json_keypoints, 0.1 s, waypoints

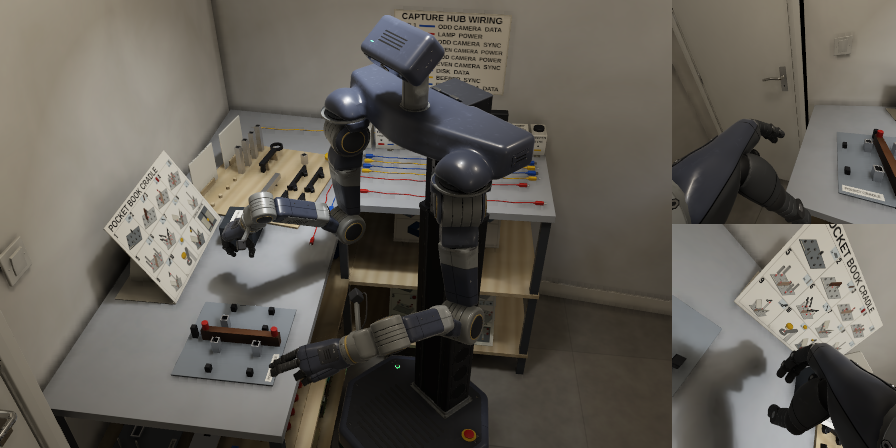R 376 -341 118, -22 -13 -97, 57 -82 -2, 38, tips 15 20 124, 24 73 126, 6 74 125, -10 40 66, -21 39 60. L 502 175 198, 15 -58 -80, -95 15 -28, 96, tips 15 12 123, 23 -106 124, 6 -106 125, -10 -40 66, -21 -39 60. Base. Camera 925 1011 1260, -44 -67 -60, -82 57 -5
{"right": {"points": [402.3, -324.9, 234.4, 359.2, -316.8, 118.9, 392.2, -365.0, 118.0], "thumb": [14.9, 20.1, 124.0], "index": [23.7, 73.3, 125.6], "middle": [6.0, 73.6, 125.2], "ring": [-9.7, 40.0, 66.0], "little": [-21.4, 38.8, 59.5]}, "left": {"points": [483.6, 243.9, 294.2, 446.5, 183.3, 181.5, 556.6, 166.3, 214.1], "thumb": [15.1, 12.3, 123.0], "index": [23.2, -105.6, 124.3], "middle": [6.0, -106.2, 125.3], "ring": [-9.7, -40.4, 66.3], "little": [-21.0, -38.8, 60.0]}, "base": [0.0, 0.0, 0.000]}

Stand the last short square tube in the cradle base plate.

{"right": {"points": [373.4, -391.6, 237.3, 330.9, -385.1, 121.6, 364.7, -432.3, 121.1], "thumb": [15.0, 19.9, 124.0], "index": [23.6, 72.7, 125.6], "ring": [-9.7, 40.0, 66.1], "little": [-20.7, 39.5, 59.6]}, "left": {"points": [483.7, 243.5, 294.5, 446.8, 183.4, 181.4, 556.7, 166.1, 214.2], "thumb": [15.0, 12.0, 123.1], "index": [22.6, -105.7, 124.2], "middle": [5.5, -106.2, 125.3], "ring": [-9.8, -40.6, 66.2], "little": [-21.4, -39.0, 60.6]}, "base": [0.3, -0.3, 0.001]}
